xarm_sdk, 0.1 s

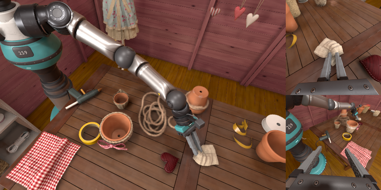R 291 -79 213, -12 81 -57, 99 11 -4, 80. L 549 614 16, 63 30 -72, 44 -90 1, 12. Camera 682 357 617, -59 14 -80, 22 98 1
right.set_servo_cartesian([291.5, -78.6, 212.8, -175.9, -54.8, 93.0])
right.set_gripper_position(850)
left.set_servo_cartesian([549.0, 614.0, 15.6, 179.6, -44.0, 26.2])
left.set_gripper_position(123)

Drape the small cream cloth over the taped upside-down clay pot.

right.set_servo_cartesian([291.8, -78.4, 212.7, -175.8, -54.8, 93.0])
left.set_servo_cartesian([548.8, 613.1, 12.2, 179.8, -43.3, 26.0])
left.set_gripper_position(81)
